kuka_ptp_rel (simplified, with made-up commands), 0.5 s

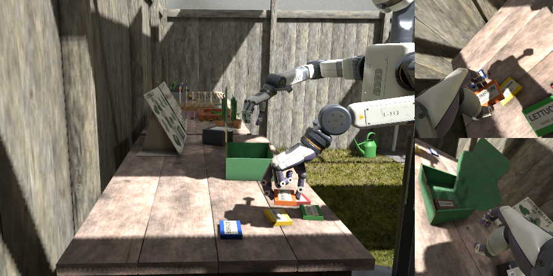R joints 80 78 -91 118 72 -30 13, 526 -262 149, 21 14 -97, 80 55 26, 47, tips 15 16 124, 24 78 125, 6 78 125, -10 40 66, -21 39 59. L joints 57 78 -67 93 80 -44 5, 557 469 88, 0 1 -100, -98 18 0, 48, tips 15 -16 124, 23 -78 125, 6 -78 126, -10 -41 58, -21 -40 53. Torso joints 660. Base. Camera 788 1378 428, -4 -98 -21, -100 4 0

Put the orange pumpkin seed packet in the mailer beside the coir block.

R: PTP_REL {A1 0.08, A2 0.02, A3 0.04, A4 0.02, A5 0.12, A6 -0.10, A7 -0.05}
R: GRIP(46.6)
L: PTP_REL {A1 5.70, A2 -8.61, A3 -3.19, A4 11.13, A5 -17.73, A6 -9.35, A7 25.10}
L: GRIP(32.8)
L: SET_ring({ring_x 0.2, ring_y -1.5, ring_z -2.4})
L: SET_little({little_x -0.6, little_y -1.6, little_z -2.6})
